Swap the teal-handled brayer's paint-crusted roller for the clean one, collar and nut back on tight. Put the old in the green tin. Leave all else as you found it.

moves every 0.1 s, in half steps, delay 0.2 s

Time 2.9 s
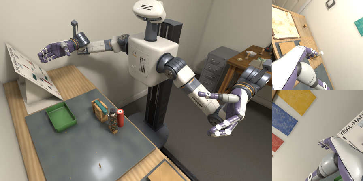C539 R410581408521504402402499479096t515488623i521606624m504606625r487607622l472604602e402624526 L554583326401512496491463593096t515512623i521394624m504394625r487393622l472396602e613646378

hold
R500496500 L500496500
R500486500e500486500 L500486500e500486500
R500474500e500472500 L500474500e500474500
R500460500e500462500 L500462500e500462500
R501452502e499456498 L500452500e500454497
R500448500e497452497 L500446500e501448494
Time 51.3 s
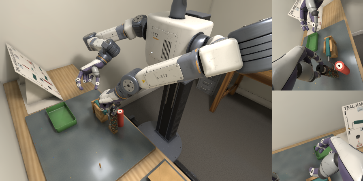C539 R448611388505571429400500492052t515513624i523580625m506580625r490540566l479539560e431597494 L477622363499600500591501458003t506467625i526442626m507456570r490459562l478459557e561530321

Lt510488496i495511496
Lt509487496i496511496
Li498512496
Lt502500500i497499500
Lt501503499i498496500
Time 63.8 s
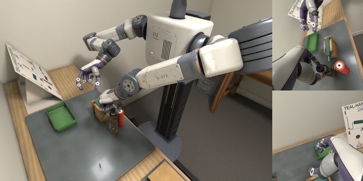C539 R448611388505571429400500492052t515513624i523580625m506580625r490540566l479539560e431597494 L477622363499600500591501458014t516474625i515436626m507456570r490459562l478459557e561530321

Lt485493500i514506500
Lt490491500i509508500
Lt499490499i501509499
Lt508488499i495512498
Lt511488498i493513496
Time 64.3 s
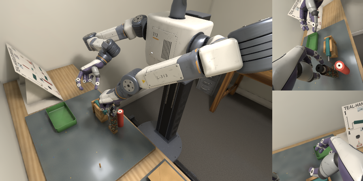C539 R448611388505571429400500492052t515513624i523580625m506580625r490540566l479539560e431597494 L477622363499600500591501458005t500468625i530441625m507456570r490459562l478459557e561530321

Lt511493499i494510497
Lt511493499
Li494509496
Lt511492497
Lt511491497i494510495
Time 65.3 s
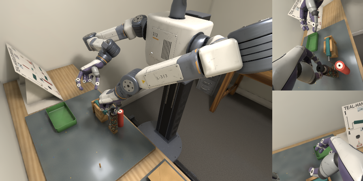C539 R448611388505571429400500492052t515513624i523580625m506580625r490540566l479539560e431597494 L477622363499600500591501458008t512470625i518440625m507456570r490459562l478459557e561530321

Lt502504500i499495500
Lt501504500i499495500
Lt496503500i504497500
Lt490499500i510500500
Lt485495500i514505500
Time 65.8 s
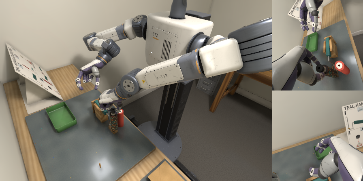C539 R448611388505571429400500492052t515513624i523580625m506580625r490540566l479539560e431597494 L477622363499600500591501458014t516474625i515435625m507456570r490459562l478459557e561530321

Lt487492500i512507500
Lt496491499i505508499
Lt505489499i497511498
Lt510487498i493513496
Lt511493500i494510497
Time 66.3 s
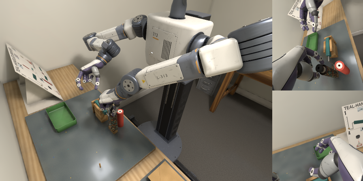C539 R448611388505571429400500492052t515513624i523580625m506580625r490540566l479539560e431597494 L477622363499600500591501458003t501466624i530442625m507456570r490459562l478459557e561530321

Li495509497
Lt511493499i494508497
Lt511492498i494509496
Lt511491497i494509496
Lt511490496i494510495
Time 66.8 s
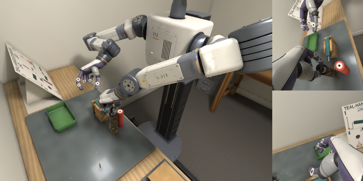C539 R448611388505571429400500492052t515513624i523580625m506580625r490540566l479539560e431597494 L477621363499600500591501458003t506467625i526442626m507456570r490459562l478459557e561530321

Lt510488496i494510495
Lt509487496
Lt508486496i498512496
Lt503500499i498499500
Lt501503499i498496500
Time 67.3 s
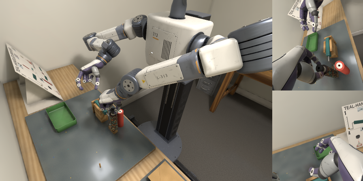C539 R448611388505571429400500492052t515513624i523580625m506580625r490540566l479539560e431597494 L477622363499600500591501458008t514470625i517439625m507456570r490459562l478459557e561530321

Lt501504500i499495500
Lt498503500i502496500
Lt492501500i508499500
Lt486496500i513504500
Lt485493500i513507500
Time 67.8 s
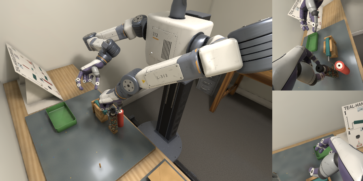C539 R448611388505571429400500492052t515513624i523580625m506580625r490540566l479539560e431597494 L477622363499600500591501458015t515474625i516434625m507456570r490459562l478459557e561530321

Lt491492500i507508500
Lt501490499i500510498
Lt509488499i494512497
Lt511488498i493512496
Lt510493499i494509497
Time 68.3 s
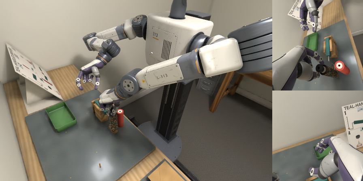C539 R448611388505571429400500492052t515513624i523580625m506580625r490540566l479539560e431597494 L477622363499600500591501458000t502465624i529444625m507456570r490459562l478459557e561530321

Lt511493499
Li494509496
Lt512492498i494509496
Lt512491497i494509496
Lt512490496i494510495
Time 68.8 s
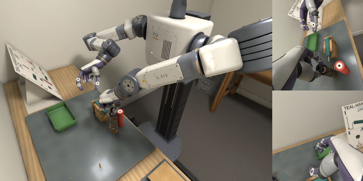C539 R448611388505571429400500492052t515513624i523580625m506580625r490540566l479539560e431597494 L477621363499600500591501458003t505467625i525442626m507456570r490459562l478459557e561530321

Lt511488496
Lt510487496i497512496
Li499512496
Lt502490497i500509497
Lt500498499i499501499
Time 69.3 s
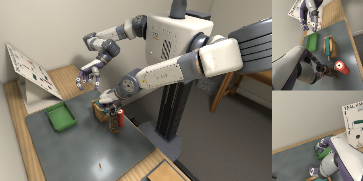C539 R448611388505571429400500492052t515513624i523580625m506580625r490540566l479539560e431597494 L477622363499600500591501458009t516471625i516439626m507456570r490459562l478459557e561530321

Lt500504500i500495500
hold
Lt500503500
hold
Lt498501500
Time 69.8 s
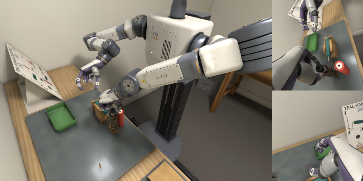C539 R448611388505571429400500492052t515513624i523580625m506580625r490540566l479539560e431597494 L477622363499600500591501458014t517474625i515435625m507456570r490459562l478459557e561530321

Lt500499500
Lt500499500i500499500m500500502r500500501
Lt500499500r500500502l501502503
hold
Lt499494500i500505500m500501503r500501503
hold
Lt500494500i500505500
Lt500497499
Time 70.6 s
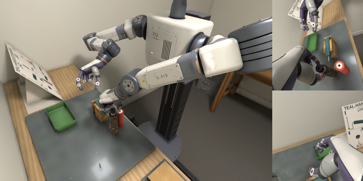C539 R448611388505571429400500492052t515513624i523580625m506580625r490540566l479539560e431597494 L477622363499600500591501458014t516473625i516434626m507456572r490459564l479461559e561530321

Lt501493498i501507498m500500499r500500499l500500499
Lt501488496i502512496m500500497r500500497l500500497
Lt501486496i502513496l501500497
Lt501486496i502513496m500500497r500500497
Lm500500497r500500497l501499497
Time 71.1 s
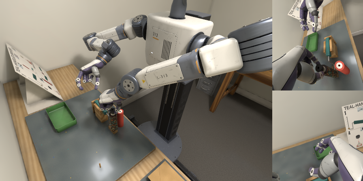C539 R448611388505571429400500492052t515513624i523580625m506580625r490540566l479539560e431597494 L477622363499600500591501458008t515470625i516437626m507457573r491460565l479461558e561530321

Lm500500497
Lm500500497r500500497
L500500500499498498500m500500497r499500497l500500498
L500500500499484498500e495490507
L501500502500470500500m500500497r500499498l500500498e498494504
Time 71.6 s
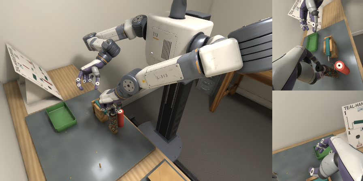C539 R448611388505571429400500492052t515513624i523580625m506580625r490540566l479539560e431597494 L477622363499600500591501458008t515470624i516438625m507457568r491460560l479460554e561530321

L501502502500456500500e506522488
L501502502500440500500e507554474
L499500498500426500500m500499498r499499499l500499499
L497500497498418501500e469532497
L499498498498420501500e457524504
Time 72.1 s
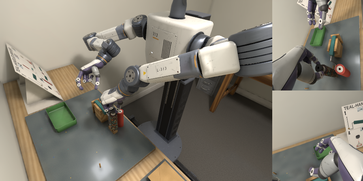C539 R448611388505571429400500492052t515513624i523580625m506580625r490540566l479539560e431597494 L478622363500600499599500487008t515470624i516438625m507456565r491459558l479460552e562534319

L500498500501448502500r500499499l500499499
L502498499500478500500
hold
hold
L501502502
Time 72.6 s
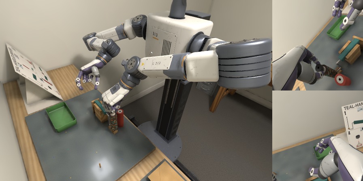C539 R448611388505571429400500492052t515513624i523580625m506580625r490540566l479539560e431597494 L477621363499600499592501539008t515470624i516438625m507455563r490458556l478458551e556539319

hold
hold
hold
L500498500
L500494500
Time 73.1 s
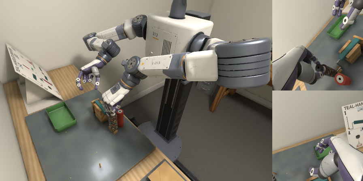C539 R448611388505571429400500492052t515513624i523580625m506580625r490540566l479539560e431597494 L478621363500600499592501539008t515470624i516438625m507455563r490458556l478458551e555539319

hold
hold
hold
hold
hold
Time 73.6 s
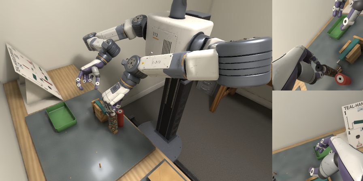C539 R448611388505571429400500492052t515513624i523580625m506580625r490540566l479539560e431597494 L478621363500600499592501539008t515470624i516438625m507455563r490458556l478458551e555539319

L500482500
L500468497500502500500
L507468489500508500500
L514482479500516500500
L521496465502526499500
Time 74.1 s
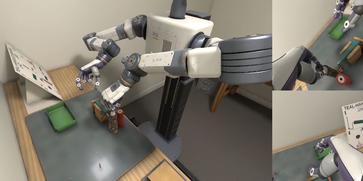C539 R448611388505571429400500492052t515513624i523580625m506580625r490540566l479539560e431597494 L478617362500600499592501538008t515470624i516438625m507455563r490458556l478458551e557536319

L528506455502534499500e572494488
L530508451502538499500e575492491
L531506452500538500500
L529508453501538502500
L529512456502540499500
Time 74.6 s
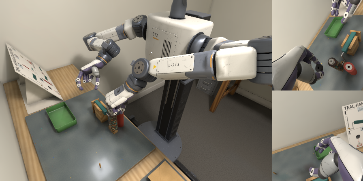C539 R448611388505571429400500492052t515513624i523580625m506580625r490540566l479539560e431597494 L484616354501600500599499515008t515470624i516438625m507455563r490458556l478458551e573535317

L526518459502540499500e536500500
L521528465500538500500e522506498
L514554473498538501500e502524490
L511578481500540500500e483542485
L507596489500540500500e469552484
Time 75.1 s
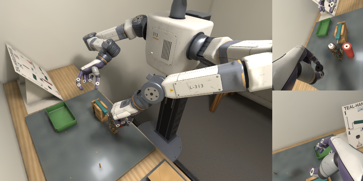C539 R448611388505571429400500492052t515513624i523580625m506580625r490540566l479539560e431597494 L491620343501600500598500481008t515470624i516438625m507455563r490458556l478458551e585536316

L502600496500538500500e456550487
L501582502500530500500e448526496
L500560503500522503500e447500504
L501546502498518501500e442488511
L502542499498516501500e442484513
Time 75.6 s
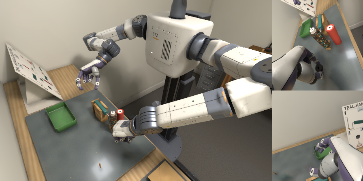C539 R448611388505571429400500492052t515513624i523580625m506580625r490540566l479539560e431597494 L492643340501600501587499450008t515470624i516438625m507455563r490458556l478458551e576546313

L502532499500512500500e453488512
Le475494507
L500504500
L500498500498500501500
hold
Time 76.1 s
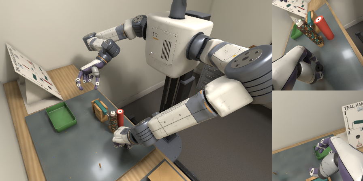C539 R447611388505571429400500492052t515513624i523580625m506580625r490540566l479539560e430597494 L492652340501600500580500440008t515470624i516438625m507455563r490458556l478458551e564544315

hold
Lt501488497i501512496r500499500
Lt500495499i500505499
L501500502t500501500i500499500r500501500
Lt500502500i500497500r500501500
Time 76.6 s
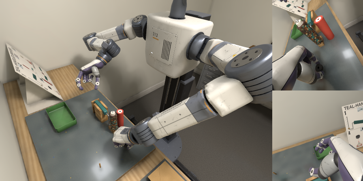C539 R448611388505571429400500492052t515513624i523580625m506580625r490540566l479539560e431597494 L492652340500600500580500441008t515470624i516438625m507455563r490458556l478458551e564543315

Lt500504500i500496500
Lt500507500i500493500m500501503r500501502l500501501
Lt500506500m500500504r500501506l500502505
Lt500503500m499500506r500501505l500502504
Li500499500m499500506l501502504
